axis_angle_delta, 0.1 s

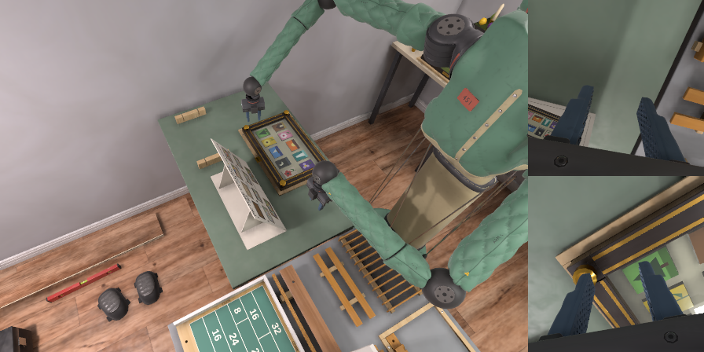R 565 -743 93, 0 1 -100, -95 31 1, 46. L 582 -140 167, -1 1 -100, -6 100 1, 46. Base. Camera 1063 297 1267, -27 -49 -83, -88 47 1

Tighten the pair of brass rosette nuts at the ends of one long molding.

right position: 2.3 0.0 -0.5; rotation: -0.01 -0.02 1.00 24.8
left position: 0.8 -5.8 -2.3; rotation: -0.06 -0.03 1.00 7.0
base: 0.0 0.0 0.0
